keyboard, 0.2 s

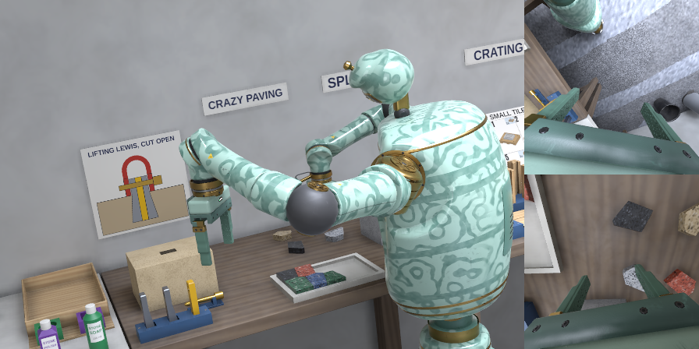R 105 710 2131, 0 100 0, -52 0 85, 80. L -162 500 1398, 0 100 0, -33 0 -95, 110. Base. Camera 1608, -3 25 97, 99 14 0

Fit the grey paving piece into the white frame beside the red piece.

R> d15 f8 w42 q1
